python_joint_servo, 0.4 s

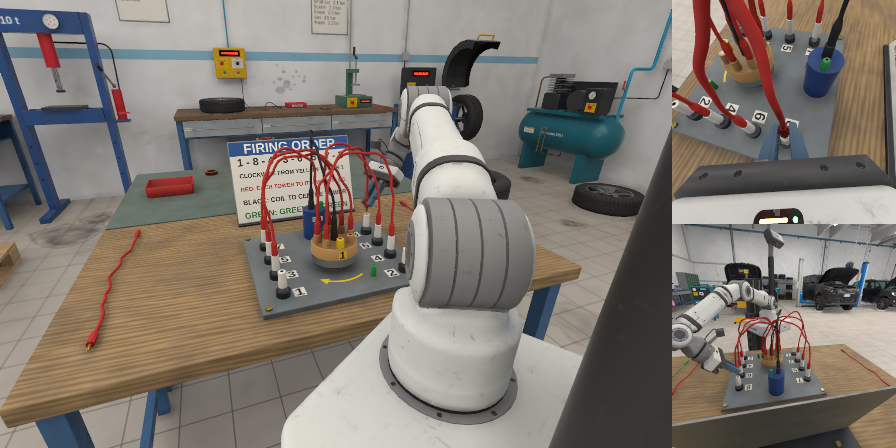R joints 58 70 44 28 98 -140, 487 -483 119, 14 65 -75, 98 -20 0, 13. Torso joints 527. Base. Camera -31 344 475, 56 -72 -40, -79 -61 0
arm.servo_j([1.007, 1.217, 0.766, 0.484, 1.705, -2.442])
arm.gripper.move(0.013)
torso.move(0.527)
base.move(0.000, 0.000, 0.000)

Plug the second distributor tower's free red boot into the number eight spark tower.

arm.servo_j([1.005, 1.244, 0.755, 0.476, 1.690, -2.445])
arm.gripper.move(0.000)
base.move(0.000, 0.000, -0.001)
